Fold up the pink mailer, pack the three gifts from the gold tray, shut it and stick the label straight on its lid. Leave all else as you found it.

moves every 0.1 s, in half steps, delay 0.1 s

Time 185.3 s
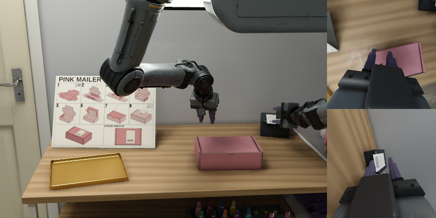C519 R612634620481532593506406534040e651571497 L541631598518587547593500464033e471565509

L500500504
hold
hold
hold
B503498497
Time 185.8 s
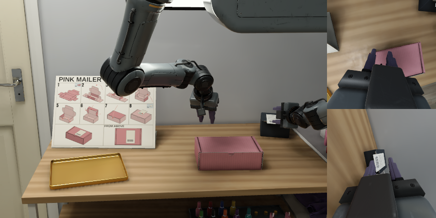C519 R612634620481532593506406534040e651571497 L541631598518587547593500464033e471565509

B509494490
B514491485
B512492488
hold
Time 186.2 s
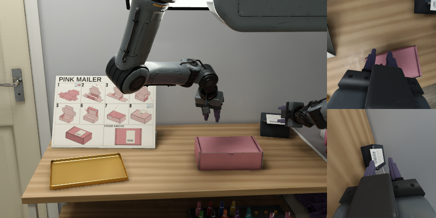C519 R621634623484532593507406533040e655571499 L549631604520586546592500461033e476565517

hold
hold
hold
hold
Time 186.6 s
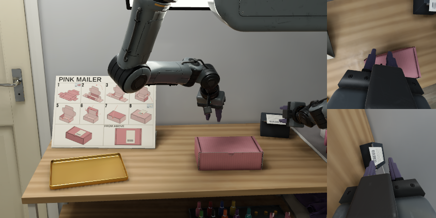C519 R620634623484532593507406533040e655571499 L548631603519587546592500461033e476565517

hold
R498526510506500498500
R498550524512498498494
R494552534512498498500
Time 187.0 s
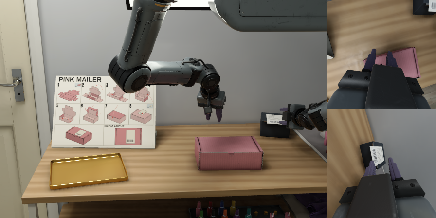C519 R620640625483528595506405529040e649572504 L548631603519587546592500461033e476565517

R495546540512500498500
R494536538510500498500
R492524534504500498495
R498514522500500498500
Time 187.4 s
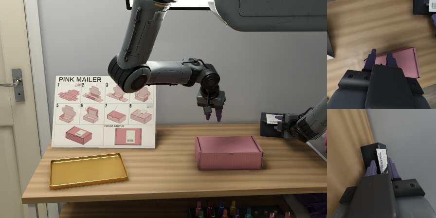C519 R618647634483521596505403522029e633569521 L548631603519587546592500461033e476565517

R500506508
hold
hold
R502500502500500500471
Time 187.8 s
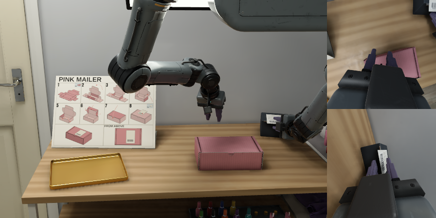C519 R618648635483521596505403522029e631568524 L548631603519587546592500461033e476565517

hold
R500500500
hold
R502496496498500500500
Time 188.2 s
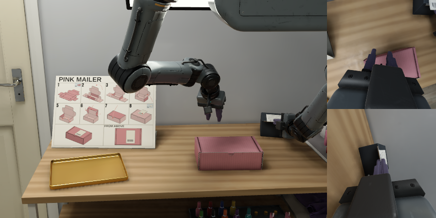C519 R618647635483519597505402520000e631568524 L548631604519587546592500461033e476565517

R502472492500500500500
R496448480504500498500
R483442462504498498500
R461448449506496500500
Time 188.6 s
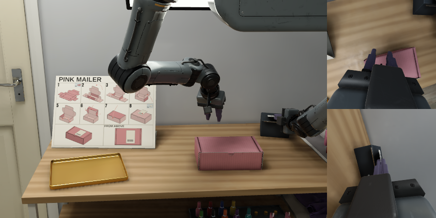C519 R617638631483518597504402519000e643571510 L548631603519587546592500461033e476565517

R443466439506494500500
R429484429504492500500 L498500498
R423494425502492500500e493510442 L498502496
R423496427502492500500e487510446 L496504492500498500500
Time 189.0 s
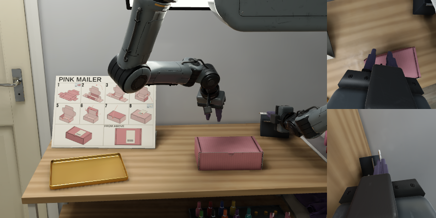C519 R602633616478516596502401517000e645574496 L548632603519587546592500461033e475565516

R421496427502492500500e485506452 L494504490
R421498425502492500500 L494504490
R423502425502492500500 L494504488500498500500
R423504425502492500500 L494506488
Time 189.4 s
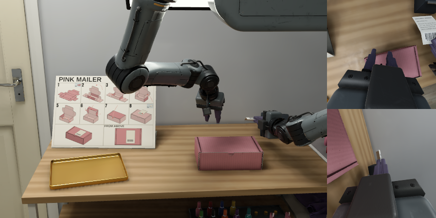C519 R585632599472515595501401516000e642575486 L547632601519587546593500462033e474565515

R421506427502492500500 L494504488500498500500
R421508427502490500500 L492504490
R423506427502490500500 L492504488500498500500
R431506431502492500500 L496504488
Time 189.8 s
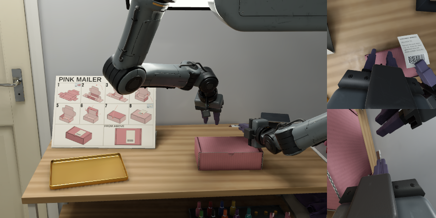C519 R568634583466513593500401514000e636575479 L545633598518587547593500463033e472565513

R441506443500494500500 L496504492
R458502461500496500500 L496502496
R482500484
hold
